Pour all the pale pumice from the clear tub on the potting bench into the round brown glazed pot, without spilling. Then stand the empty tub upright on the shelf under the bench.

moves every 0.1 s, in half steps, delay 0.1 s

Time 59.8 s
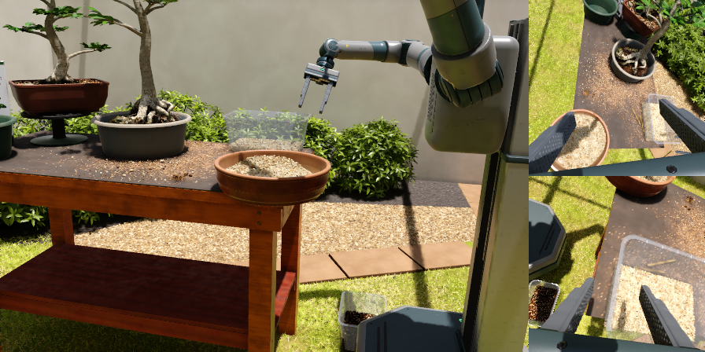C516 R543564697469581450405476520070e648511742 L506442567449575542512458590128e560442473

L501496494502500501500
hold
hold
hold
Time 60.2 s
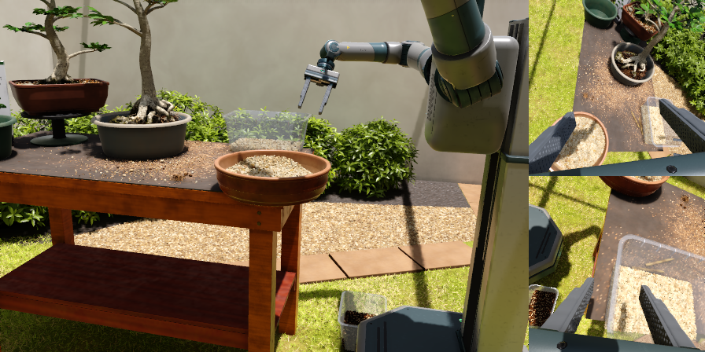C516 R543565696468580450406476523070e649512742 L505441566448574543512457589128e560442472

hold
hold
R502496497 L505498496
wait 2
R502496497 L503498495
hold
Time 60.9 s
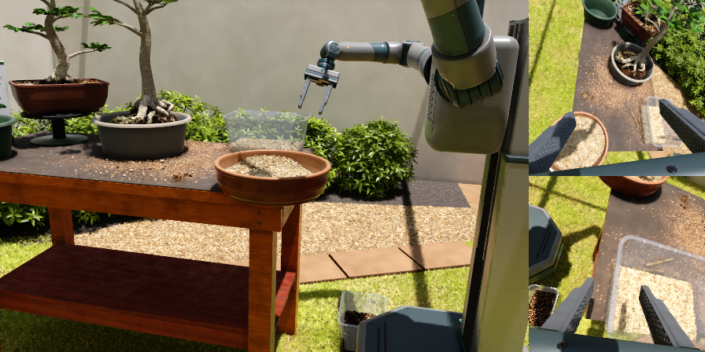C516 R543565696468580450406476523070e649512742 L506441566448574543512457589128e560442472

hold
R497512489
R491526480
R483548466
R476558459
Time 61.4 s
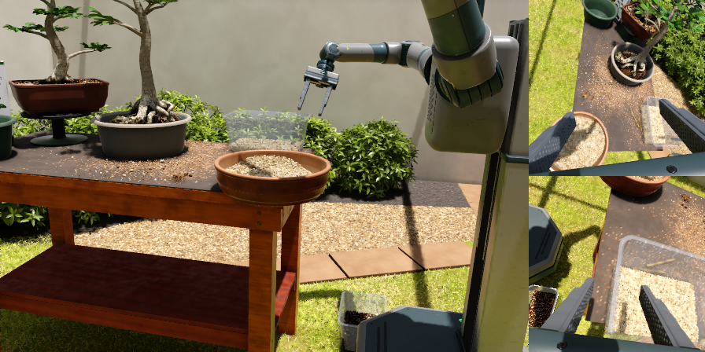C516 R542568694468580450406476523070e647512742 L506440566448574543512457589128e560442472

R474566454
R474566454
R477562458e453510500
R481556462
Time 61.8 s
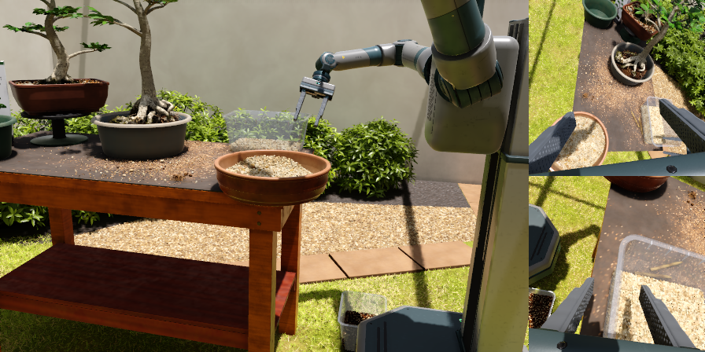C516 R537579687468580450406477523070e640511742 L506441566448574543512457589128e560442472

R482546468
R486538473
R489528479
R493520484
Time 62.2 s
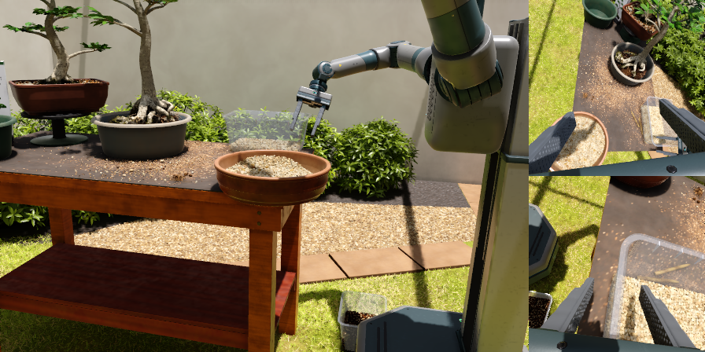C516 R535586683468580450406477523070e636513742 L506441566448574543512457589128e560442472

R495510490
hold
hold
R501498498500500500460
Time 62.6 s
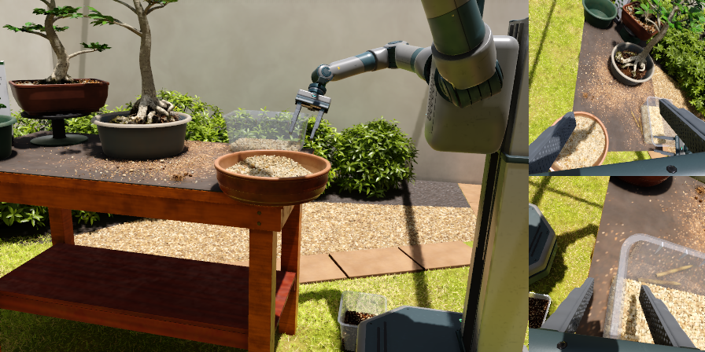C516 R534588682468580450406476523070e634513742 L506441566448574543512457589128e560442472

R501498498500500500460
R501498498500500500460
R501498498500500500470
hold
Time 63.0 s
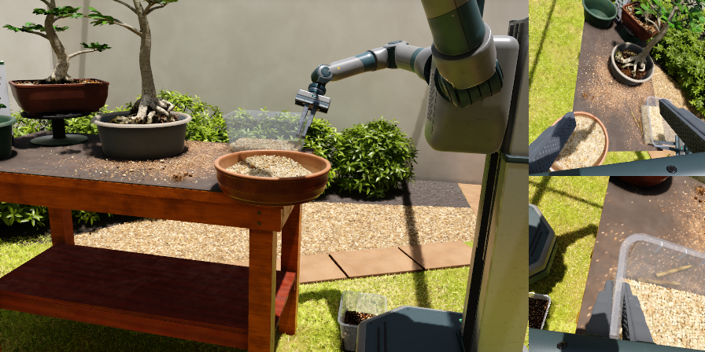C516 R534588682468580450406476523012e634513742 L506440566448574543512457589128e560442472

R504498498
hold
hold
hold
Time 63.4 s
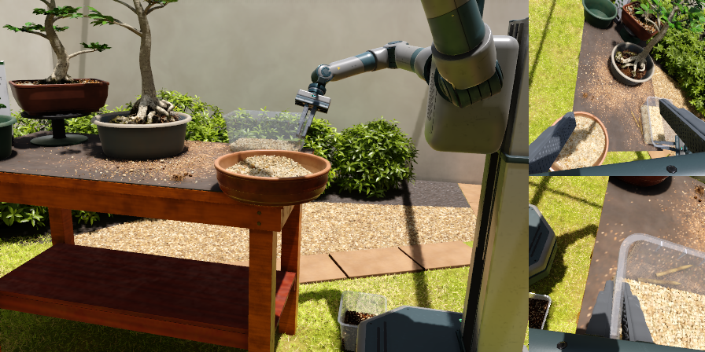C516 R534588682468580450406477524012e634513742 L506441566448574543512457589128e560442472

R502486497501498503500
R502472497502498504500
R501452498503500507500
R498434499504500509500
R496424500
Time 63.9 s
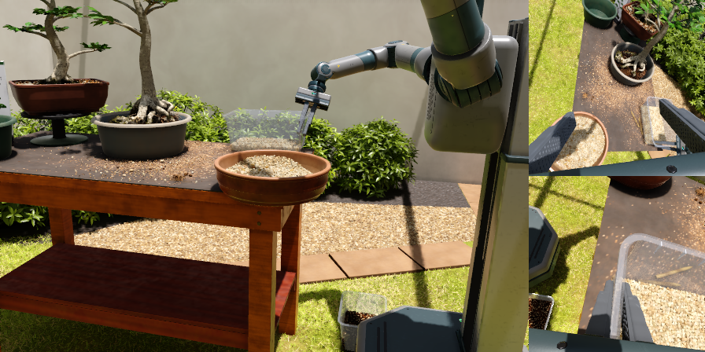C516 R534584681469580449405478523012e634513742 L506441566448574543512457589128e560442472

R500420500504500512500
R500428500
R500440500
R498460499
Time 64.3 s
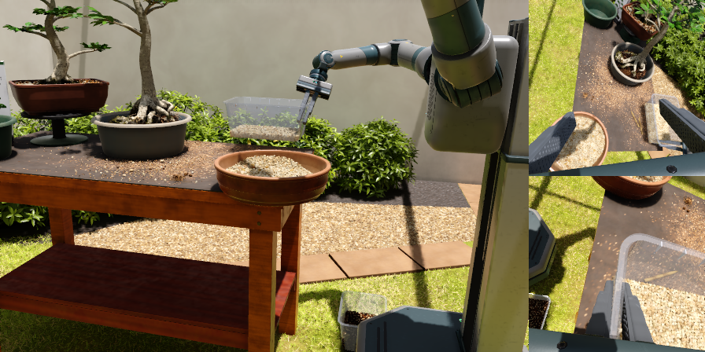C516 R534572682466580450406475523012e637511742 L506440566448574543512457589128e560442472

hold
hold
hold
R501494498504500509500
hold
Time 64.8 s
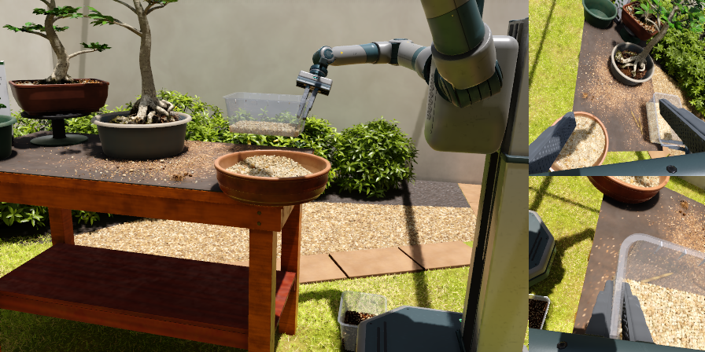C516 R534570682466580450406475523012e637510742 L506441566448574543512457589128e560442472

R501494498504500509500
R501492498504500509500
R500492500
hold
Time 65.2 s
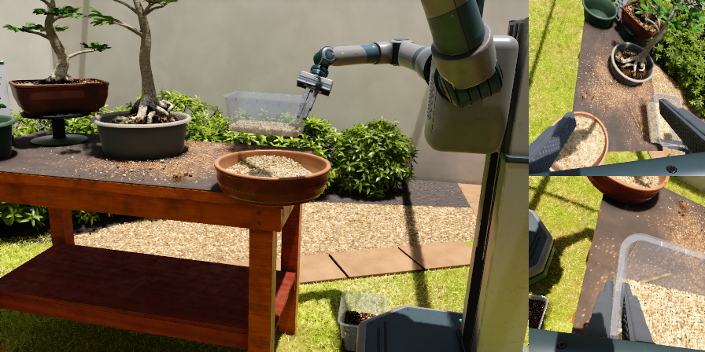C516 R534570681465579450406473523012e638511742 L506441566448574543512457589128e560442472

R501492498
R501484479504502505500e490486496
R500474458503504502500
R500460427503506499500
